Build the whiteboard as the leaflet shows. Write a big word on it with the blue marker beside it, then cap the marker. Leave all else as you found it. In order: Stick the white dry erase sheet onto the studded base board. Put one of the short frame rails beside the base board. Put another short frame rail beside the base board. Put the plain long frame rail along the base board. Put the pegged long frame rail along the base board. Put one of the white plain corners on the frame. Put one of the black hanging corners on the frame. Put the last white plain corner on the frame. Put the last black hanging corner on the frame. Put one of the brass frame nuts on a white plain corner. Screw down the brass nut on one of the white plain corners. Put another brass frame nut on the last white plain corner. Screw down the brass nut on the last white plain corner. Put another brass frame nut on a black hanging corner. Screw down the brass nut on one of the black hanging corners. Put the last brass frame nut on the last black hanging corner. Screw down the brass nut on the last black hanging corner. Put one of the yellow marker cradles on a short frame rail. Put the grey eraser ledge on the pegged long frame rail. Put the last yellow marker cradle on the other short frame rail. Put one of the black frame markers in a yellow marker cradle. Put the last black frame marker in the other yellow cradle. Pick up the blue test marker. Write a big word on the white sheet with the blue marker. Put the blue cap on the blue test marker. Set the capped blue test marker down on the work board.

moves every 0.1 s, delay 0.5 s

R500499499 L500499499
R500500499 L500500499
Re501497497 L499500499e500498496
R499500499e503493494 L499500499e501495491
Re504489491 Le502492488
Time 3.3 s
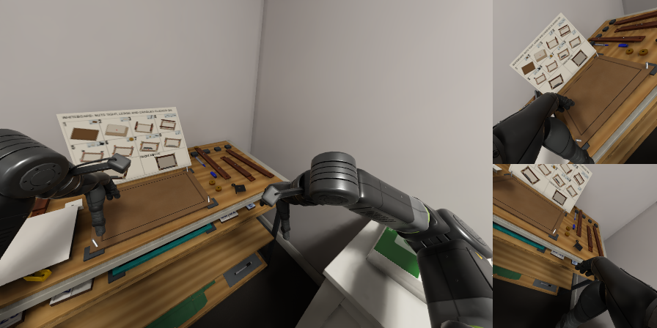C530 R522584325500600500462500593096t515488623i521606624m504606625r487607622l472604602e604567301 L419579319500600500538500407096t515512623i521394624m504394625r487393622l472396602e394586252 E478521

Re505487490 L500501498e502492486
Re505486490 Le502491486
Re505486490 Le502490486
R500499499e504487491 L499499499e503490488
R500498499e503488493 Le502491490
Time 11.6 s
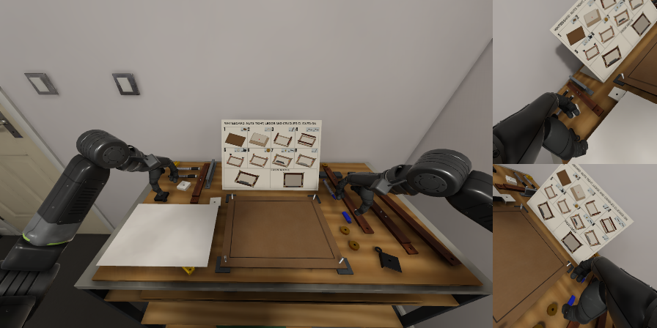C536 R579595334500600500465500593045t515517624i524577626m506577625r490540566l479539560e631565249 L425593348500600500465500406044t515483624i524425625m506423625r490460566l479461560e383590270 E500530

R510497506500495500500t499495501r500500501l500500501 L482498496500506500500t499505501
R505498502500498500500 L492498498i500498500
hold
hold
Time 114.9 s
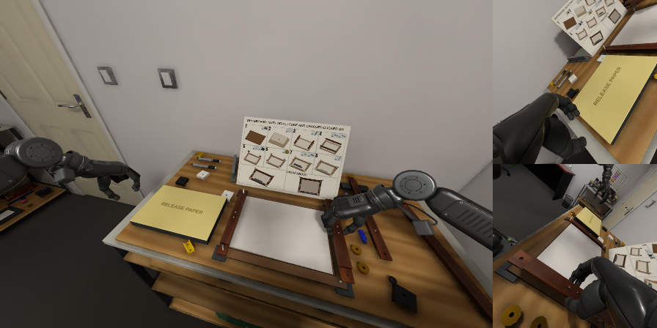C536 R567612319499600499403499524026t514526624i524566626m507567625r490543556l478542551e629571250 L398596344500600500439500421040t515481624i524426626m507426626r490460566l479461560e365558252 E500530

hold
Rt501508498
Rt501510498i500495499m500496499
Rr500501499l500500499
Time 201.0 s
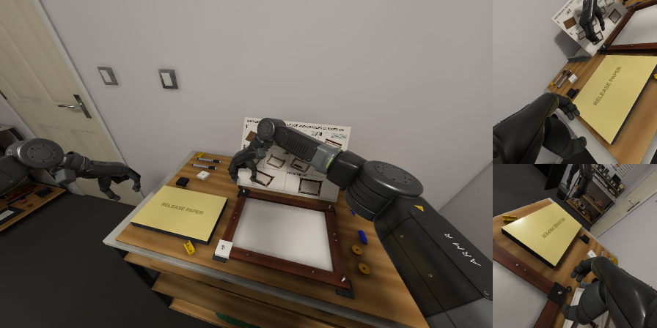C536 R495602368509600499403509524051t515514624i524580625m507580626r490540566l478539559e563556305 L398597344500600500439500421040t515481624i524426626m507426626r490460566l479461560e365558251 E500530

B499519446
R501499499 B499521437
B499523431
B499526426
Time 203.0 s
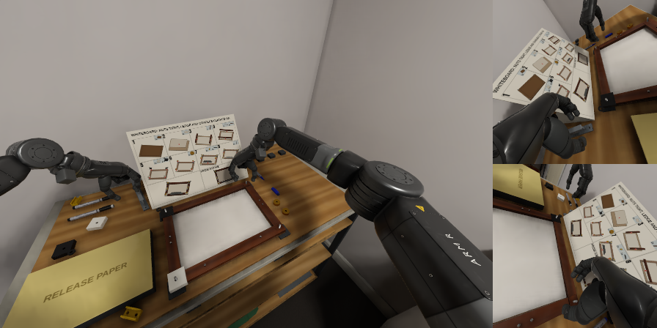C536 R496602368509600499403509524051t515514624i524580625m507580626r490540566l478539559e564556305 L399597344500600500439500421040t515481624i524426626m507426626r490460566l479461560e365558251 E500530

hold
R502499499 L501499499
R508498497500501500500 L498500498500497500500t500506500i500494500m500494500
R517498495500503501500 L493502497500494500500t500508500i500492500m500493500
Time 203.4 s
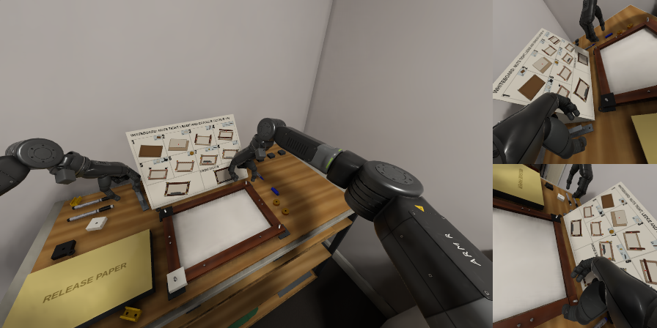C536 R495602368509600499403509524051t515514624i524580625m507580626r490540566l478539559e563556305 L398597344500600500439500421040t515481624i524426626m507426626r490460566l479461560e365558251 E500530

R530497492500505501500 L487505494500490500500
R541497490500508501500 L482507493500486500500i500497500
R548497488500509501500 L478509492500483501500
R551497487500509502500e550499481 L477510491501482500500
R552497487500509502500e547497479 L476511491501482500500
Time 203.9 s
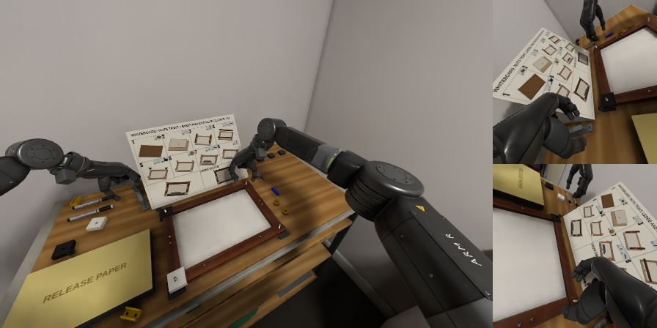C536 R496602368509600499404509525051t515514624i524580625m507580626r490540566l478539559e565556305 L398597344500600500440500420042t515481624i524425626m507424626r490460566l479461560e365558251 E500530

R553496487500510501500 L475511492500481500500
R554496487500510501500 L475510492500481501500
R553497488500510501500 L476509492500482501500
R554497487500510501500 L476508491500481500500
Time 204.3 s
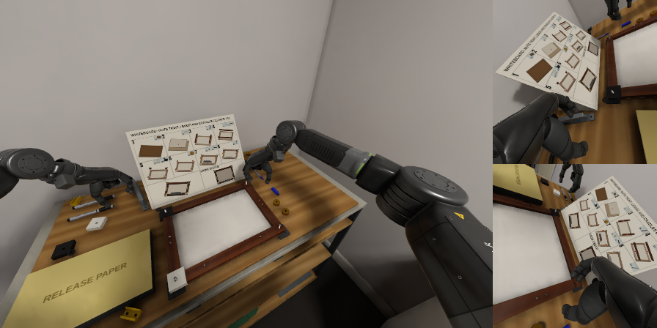C536 R511601364508600499406508534051t515514624i524580625m507580626r490540566l478539559e582557301 L390600341500600499456500410055t515488624i524418626m507419626r490460566l479461560e363558245 E500530

R552496487500509501500e533498469 L476506491500482500500
R553496487501509501500e530497469 L478507492500483501500
R552496488501510501500e527498468 L481510494500486501500
R553497487500510501500e525500467 L488513495500490500500
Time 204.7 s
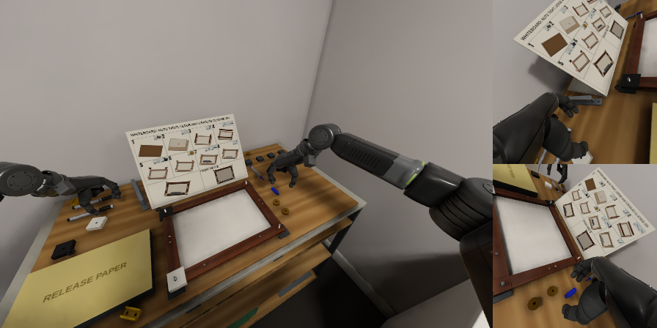C536 R536599358505600498413505549051t515514624i524580625m507580626r490540566l478539559e605557287 L378606338500600500485500401055t515488624i524418626m507419626r490460566l479461560e361557236 E500530

R553497487500510501500e523499466 L493513497500494500500
R553498487500509501500 L497508498
R552496488501509501500 L499503499
R550497488501509501500
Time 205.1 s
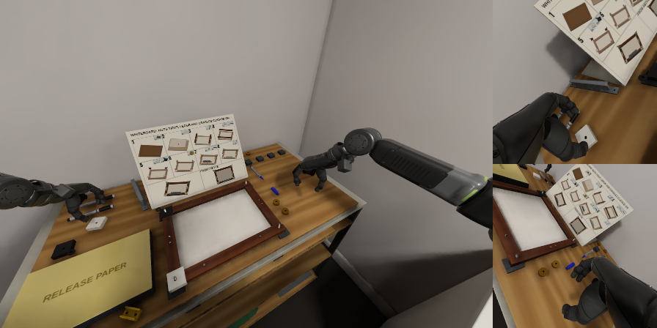C536 R554598354503600499419504559051t515514624i524580625m507580626r490540566l478539559e615556278 L369609335500600500508500400055t515488624i524418626m507419626r490460566l479461560e360556233 E500530

R545497488501509501500
R534498491500507501500
R523498494500504501500
R511499497
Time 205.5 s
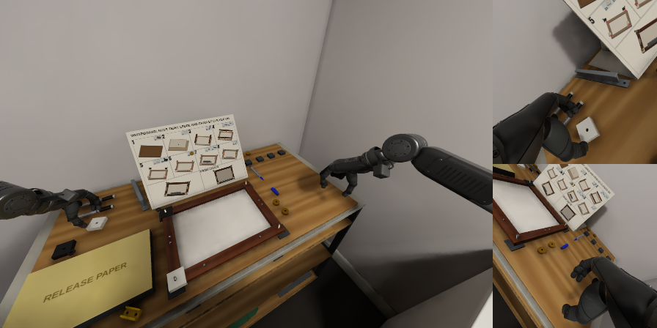C536 R579598349501600499430501571051t515514624i524580625m507580626r490540566l478539559e626557261 L365614334500600500518500402055t515488624i524418626m507419626r490460566l479461560e360557233 E500530

R504499499
R500499500
hold
hold
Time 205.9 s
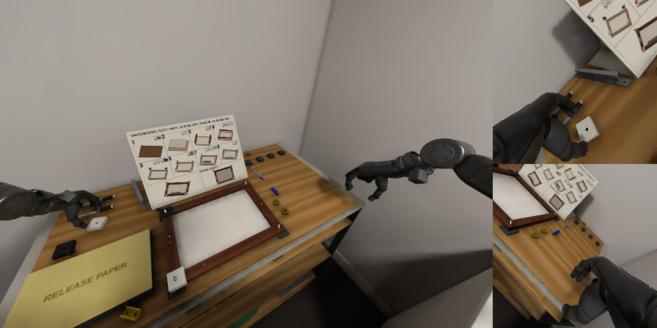C536 R594597345500600500438500578051t515514624i524580625m507580626r490540566l478539559e630557253 L365615334500600500518500402055t515488624i524418626m507419626r490460566l479461560e360557233 E500530

hold
hold
R499500500 L501499500
hold
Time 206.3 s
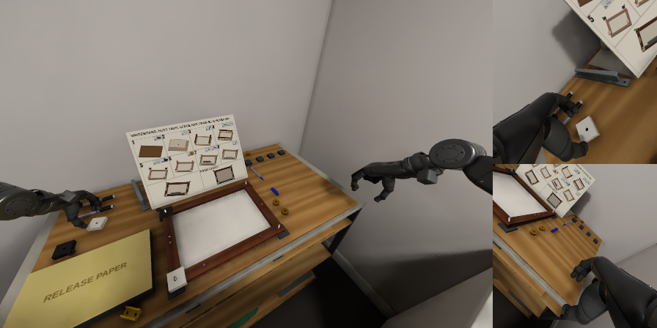C536 R597597345499600500439499579051t515514624i524580625m507580626r490540566l478539559e630557252 L365615334500600500518500402055t515488624i524418626m507419626r490460566l479461560e360557233 E500530

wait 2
L501502499
L501506500500499500500
L501511500
L501513500
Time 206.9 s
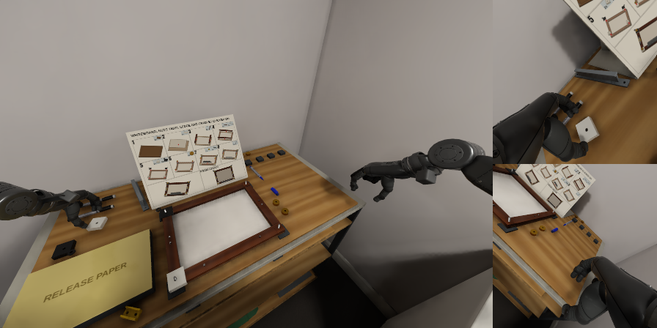C536 R597597345500600500438499579051t515514624i524580625m507580626r490540566l478539559e630557252 L365615334500600500518500402055t515488624i524418626m507419626r490460566l479461560e360557233 E500530

L501513499
L500511499
L499507499
L500504500
hold
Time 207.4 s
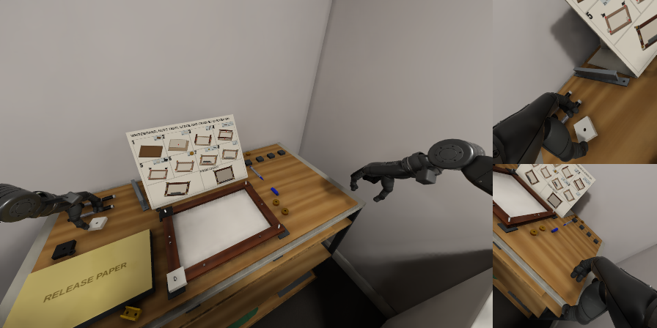C536 R597597345499600500438499579051t515514624i524580625m507580626r490540566l478539559e630557252 L366617335500600500518500402055t515488624i524418626m507419626r490460566l479461560e360557233 E500530

hold
hold
L500499499t500494500i500506500m500506500
Li500510500
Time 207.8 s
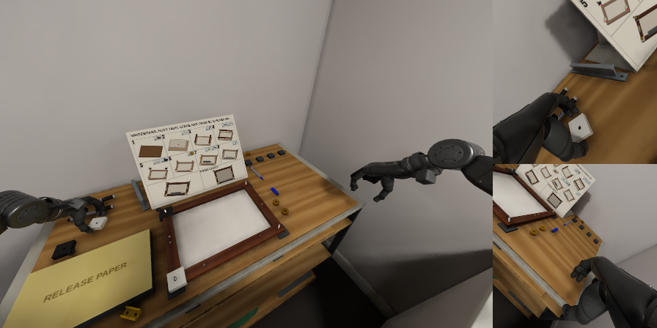C536 R597597345499600500438499579051t515514624i524580625m507580626r490540566l478539559e630557252 L366622334500600500518500402055t515488624i524418626m507419626r490460566l479461560e360558234 E500530

Lt500494500i500505500m500506500
Lt500496500i500505500m500505500
Lt500496500
Lt500501500
Lt500497499m500502499r500500499l500500499
